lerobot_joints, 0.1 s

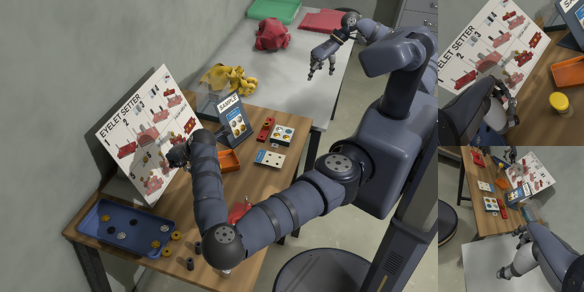R joints 44 83 -30 104 114 -79 -45, 441 -375 152, 0 0 -100, 43 90 0, 57, tips 15 -3 125, 15 96 125, 6 43 74, -10 40 66, -22 39 59. L joints 85 79 -82 122 68 -64 40, 494 323 113, 0 0 -100, -99 13 0, 10, tips 18 -29 107, 18 -64 108, 6 -45 62, -10 -42 56, -22 -42 51. Torso joints 612. Base. Camera -163 919 1004, 49 -56 -67, -75 -66 0
{"right_j1.pos": 44.2, "right_j2.pos": 82.7, "right_j3.pos": -30.2, "right_j4.pos": 104.2, "right_j5.pos": 114.4, "right_j6.pos": -78.6, "right_j7.pos": -45.0, "right_grip.pos": 60, "right_thumb_x.pos": 15.3, "right_thumb_y.pos": -2.8, "right_thumb_z.pos": 124.8, "right_index_x.pos": 15.4, "right_index_y.pos": 96.1, "right_index_z.pos": 125.3, "right_middle_x.pos": 6.2, "right_middle_y.pos": 43.2, "right_middle_z.pos": 74.0, "right_ring_x.pos": -9.7, "right_ring_y.pos": 40.0, "right_ring_z.pos": 65.7, "right_little_x.pos": -21.5, "right_little_y.pos": 39.1, "right_little_z.pos": 59.3, "left_j1.pos": 85.3, "left_j2.pos": 79.3, "left_j3.pos": -81.8, "left_j4.pos": 121.9, "left_j5.pos": 68.3, "left_j6.pos": -63.6, "left_j7.pos": 40.0, "left_grip.pos": 11, "left_thumb_x.pos": 17.5, "left_thumb_y.pos": -29.2, "left_thumb_z.pos": 106.6, "left_index_x.pos": 17.6, "left_index_y.pos": -63.7, "left_index_z.pos": 107.8, "left_middle_x.pos": 6.2, "left_middle_y.pos": -45.2, "left_middle_z.pos": 62.5, "left_ring_x.pos": -9.9, "left_ring_y.pos": -42.5, "left_ring_z.pos": 55.9, "left_little_x.pos": -21.8, "left_little_y.pos": -41.8, "left_little_z.pos": 50.9, "t1.pos": 611.5, "forward.pos": 0.0, "left.pos": 0.0, "turn_left.pos": 0.0}

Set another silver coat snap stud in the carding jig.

{"right_j1.pos": 44.3, "right_j2.pos": 82.7, "right_j3.pos": -30.2, "right_j4.pos": 104.1, "right_j5.pos": 114.4, "right_j6.pos": -78.6, "right_j7.pos": -45.1, "right_grip.pos": 60, "right_thumb_x.pos": 15.4, "right_thumb_y.pos": -3.0, "right_thumb_z.pos": 124.7, "right_index_x.pos": 15.6, "right_index_y.pos": 96.4, "right_index_z.pos": 125.8, "right_middle_x.pos": 6.2, "right_middle_y.pos": 43.2, "right_middle_z.pos": 74.1, "right_ring_x.pos": -9.8, "right_ring_y.pos": 40.0, "right_ring_z.pos": 65.7, "right_little_x.pos": -20.8, "right_little_y.pos": 39.2, "right_little_z.pos": 58.7, "left_j1.pos": 84.9, "left_j2.pos": 72.7, "left_j3.pos": -80.6, "left_j4.pos": 125.3, "left_j5.pos": 65.5, "left_j6.pos": -67.7, "left_j7.pos": 47.1, "left_grip.pos": 0, "left_thumb_x.pos": 17.9, "left_thumb_y.pos": -32.0, "left_thumb_z.pos": 104.4, "left_index_x.pos": 18.2, "left_index_y.pos": -59.0, "left_index_z.pos": 105.9, "left_middle_x.pos": 6.3, "left_middle_y.pos": -44.5, "left_middle_z.pos": 63.2, "left_ring_x.pos": -10.4, "left_ring_y.pos": -42.0, "left_ring_z.pos": 56.4, "left_little_x.pos": -21.2, "left_little_y.pos": -40.9, "left_little_z.pos": 51.5, "t1.pos": 611.6, "forward.pos": 0.0, "left.pos": 0.0, "turn_left.pos": 0.0}
